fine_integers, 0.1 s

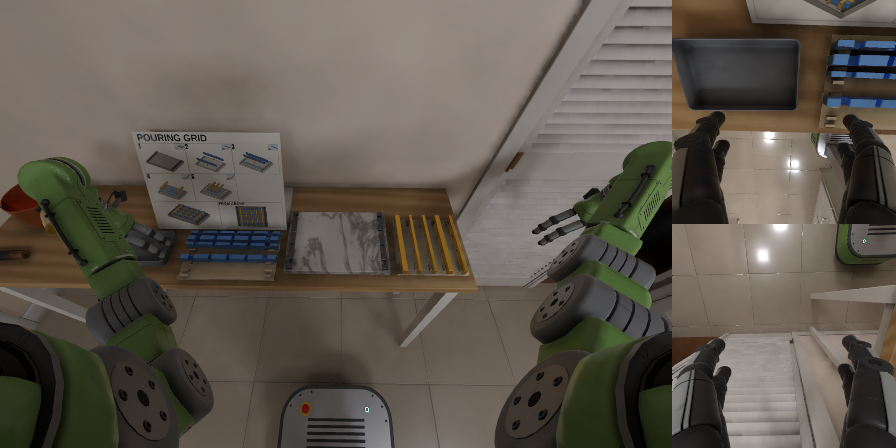R 523 -632 104, -1 0 -100, 0 100 0, 126, tips 18 -74 147, 18 74 147, -18 74 147, -18 -74 147. L 470 533 106, -1 0 -100, 0 -100 0, 126, tips 18 74 147, 18 -74 147, -18 -74 147, -18 74 147. Base. Camera 113 0 709, 59 1 -80, 1 -100 0
52313,-63213,10432,14,-31353,-24,12610,1842,-7382,14668,1842,7364,14674,-1842,7364,14674,-1842,-7363,14674,46980,53295,10552,-31403,14,85,12610,1843,7401,14657,1842,-7409,14653,-1842,-7409,14653,-1842,7409,14653,0,0,0

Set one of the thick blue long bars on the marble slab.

51919,-63298,10644,3,-31384,-8,12610,1842,-7381,14668,1842,7362,14675,-1842,7362,14675,-1842,-7362,14674,46571,53338,10736,-31404,-2,32,12610,1842,7401,14657,1842,-7409,14653,-1842,-7409,14653,-1842,7409,14653,0,0,0
